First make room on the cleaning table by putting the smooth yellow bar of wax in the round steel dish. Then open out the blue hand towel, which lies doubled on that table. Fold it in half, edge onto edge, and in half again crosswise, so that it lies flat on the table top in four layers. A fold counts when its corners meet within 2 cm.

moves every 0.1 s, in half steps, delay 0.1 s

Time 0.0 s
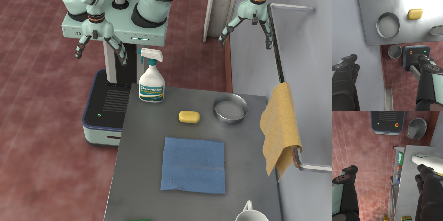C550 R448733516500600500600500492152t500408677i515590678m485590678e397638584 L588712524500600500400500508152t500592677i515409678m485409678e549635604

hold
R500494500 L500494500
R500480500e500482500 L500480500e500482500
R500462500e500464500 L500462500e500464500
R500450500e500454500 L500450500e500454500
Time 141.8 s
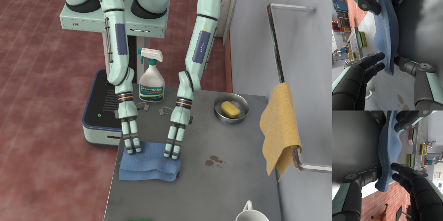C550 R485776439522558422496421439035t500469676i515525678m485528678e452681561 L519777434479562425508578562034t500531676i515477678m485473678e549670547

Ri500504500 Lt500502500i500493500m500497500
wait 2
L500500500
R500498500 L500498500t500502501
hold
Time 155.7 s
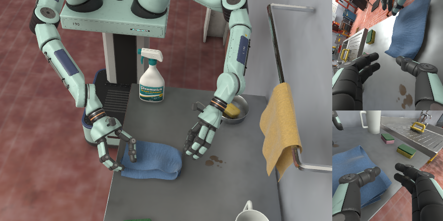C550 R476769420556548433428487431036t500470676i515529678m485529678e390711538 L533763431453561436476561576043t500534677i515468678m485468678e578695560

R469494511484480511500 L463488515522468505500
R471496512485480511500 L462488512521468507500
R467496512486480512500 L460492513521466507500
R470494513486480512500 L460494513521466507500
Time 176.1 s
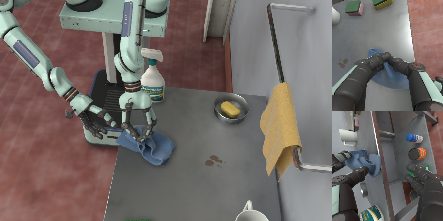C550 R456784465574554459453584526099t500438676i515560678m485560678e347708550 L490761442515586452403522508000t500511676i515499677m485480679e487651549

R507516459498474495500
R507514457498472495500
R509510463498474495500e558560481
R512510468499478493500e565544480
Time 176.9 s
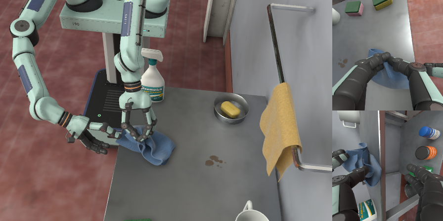C550 R460789452587547484454588509099t500438676i515560678m485560678e371732544 L490761442515586452403522508000t500511676i515499677m485480679e487652549

R530512496
R530510500499496497500
R527510503499498497500
R527510503499498497500
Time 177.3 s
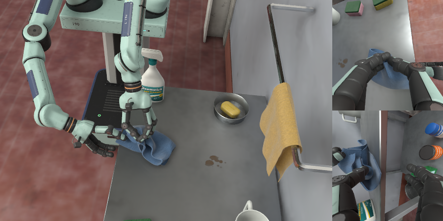C550 R466791452589545488456589506099t500438676i515560678m485560678e379735543 L490761442515586452403522508000t500511676i515499677m485480679e487652549

R525508502
R523506503
R520504504500500500500
R518504503
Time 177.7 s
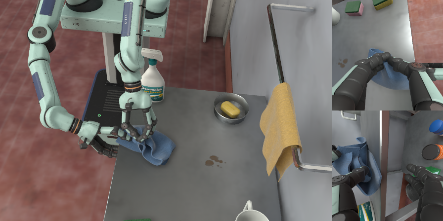C550 R471793453589544488456590505099t500438676i515560678m485560678e384737542 L490761442515586452403522508000t500511676i515499677m485480679e487652549

R513502501
hold
R500500500
hold
hold
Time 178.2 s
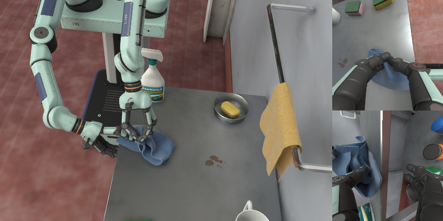C550 R473793453589544488456590506099t500438676i515560678m485560678e385737542 L490761442515586452403522508000t500511676i515499677m485480679e487652549

R506500502
R511500505
R513502506
R511504505501498498500
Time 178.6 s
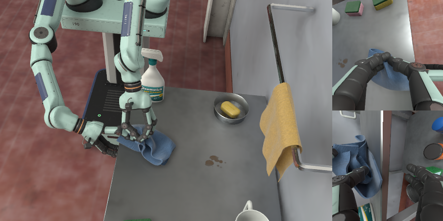C550 R474794454589544488456590506099t500438676i515560678m485560678e385737542 L490761442515586452403522508000t500511676i515499677m485480679e487652549

R509506504
R507506503500500500500
R504504502
hold
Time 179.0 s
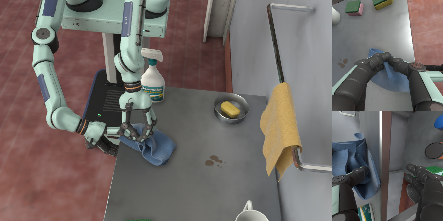C550 R476795454589544489457590506100t500438676i515560678m485560678e387738542 L490761442515586452403522508000t500511676i515499677m485480679e487652549

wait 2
R500500500
R500502500
hold
R500502500
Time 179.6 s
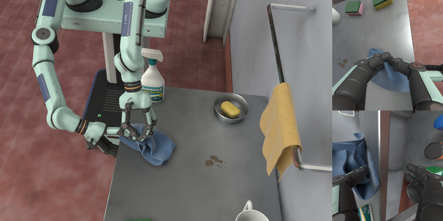C550 R476795454589544489457590506100t500438676i515560678m485560678e387738542 L490761442515586452403522508000t500511676i515499677m485480679e487652549

R500502500
hold
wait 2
R491494496
R481486494
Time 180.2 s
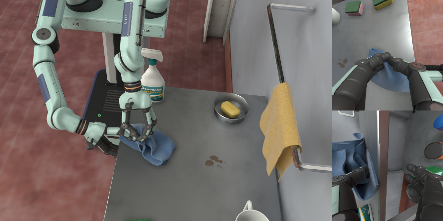C550 R476795454589544489457590506100t500438676i515560678m485560678e387738542 L490761442515586452403522508000t500511676i515499677m485480679e487652549

R468480493500504500500
R459478495498506499500
R443478495499510497500
R434480498498514495500
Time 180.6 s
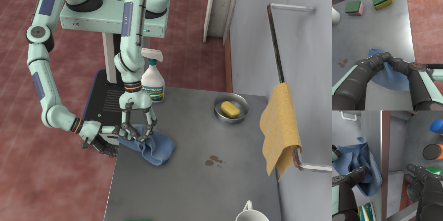C550 R469791453589543486457590506100t500438676i515560678m485560678e376735543 L490761442515586452403522508000t500511676i515499677m485480679e487652549

R425480496498518490500
R420478494496522485500e401524538
R421480492493524480500
R423484493492526477500
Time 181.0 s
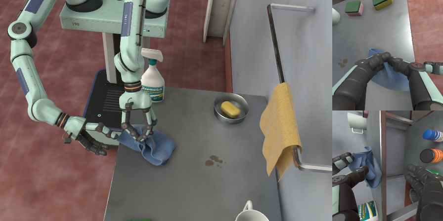C550 R453787451589536472466593510100t500438676i515560678m485560678e356739551 L490761442515586452403522508000t500511676i515499677m485480679e487652549

R431484492492526479500
R442486493493522482500
R467492497497514488500
R487498499
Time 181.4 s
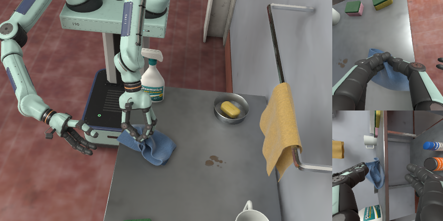C550 R440784449587522456480598509100t500438676i515560678m485560678e345747560 L490761442515586452403522508000t500511676i515499677m485480679e487652549

hold
hold
hold
L485512496500506500500
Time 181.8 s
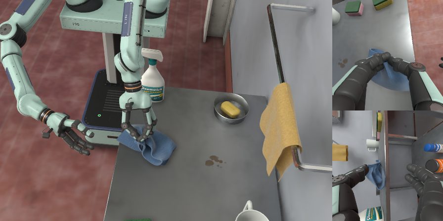C550 R439784449587521455482598510100t500438676i515560678m485560678e345747560 L490761442515586452403522508000t500511676i515499677m485480679e487652549

L471526492500512500500
L463534491500516500500
L463534491500518500500
L465534491500518500500
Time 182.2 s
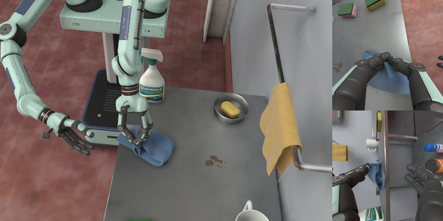C550 R439784449587521455482598510100t500438676i515560678m485560678e345747560 L484766441511586451404522517000t500511676i515499678m485480679e486656547

L469534491499516502500
L473532493499512502500
L481530494500510500500
L484530497500510500500
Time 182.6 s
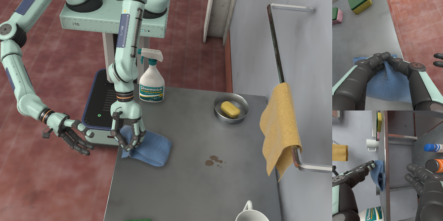C550 R439784449587521455482598510100t500438676i515560678m485560678e345747560 L478773439506586450406522526000t500511676i515499678m485481678e486661544

L486526496500510500500
L491516496
hold
L499502502
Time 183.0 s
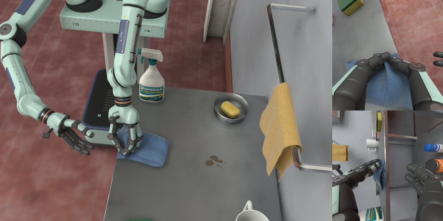C550 R439784449587521455482598510100t500438676i515560678m485560678e345747560 L475777438504586450408522531000t500511677i515499678m485481678e486663542

hold
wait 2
L487498499
L476496501
L466496498
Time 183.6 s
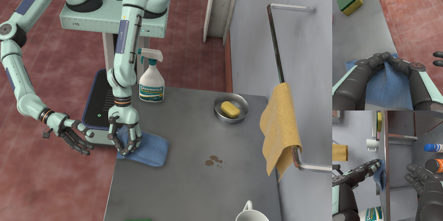C550 R439784449587521455482598510100t500438676i515560678m485560678e345747560 L474777438503587450408522531000t500511677i515499678m485481678e485664542

L466498498
L477498499
hold
L500500500
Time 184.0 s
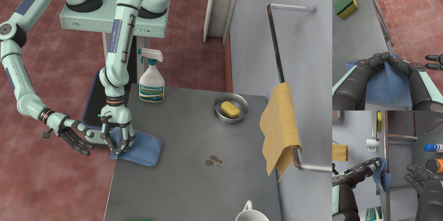C550 R439784449587521455482598510100t500438676i515560678m485560678e345747560 L468777438504587450408522531000t500511677i515499678m485481678e482664543

hold
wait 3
Lt500498499i500499500m500503499
L503498499t500506500i500489501m500498500
Lt500517500i500482500m500491500
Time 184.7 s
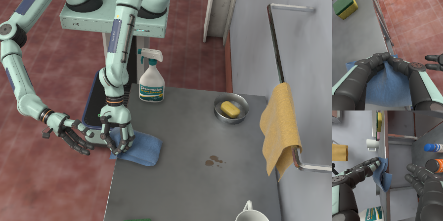C550 R439784449587521455482598510100t500438676i515560678m485560678e345747560 L468777438504587450408522531001t500512677i515497678m485480678e482664543

L504498500t500521500i500477500m500487500
L504498500t500518500i500477500
L504494500t500509500
L504484500
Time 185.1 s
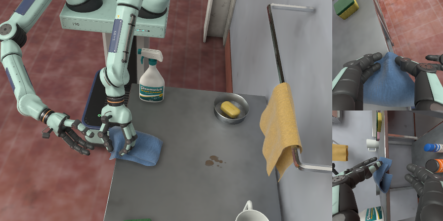C550 R439784449587521455482598510100t500438676i515560678m485560678e345747560 L469776438503587450408522531041t500534677i515471678m485468678e483664543

L509470499
L513456499
L520448500499500502500
L538448499500498504500e546466509
